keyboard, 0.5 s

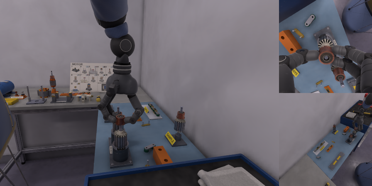R -57 254 498, -1 100 1, -95 -2 30, 25, tips 0 -24 158, 15 23 160, -15 23 160. Base. Camera 417, 1 28 96, 100 -4 0

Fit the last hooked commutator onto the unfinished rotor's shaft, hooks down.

> r21 s1 z8 thumb 0 -10 3 index 0 10 2 middle 0 10 2
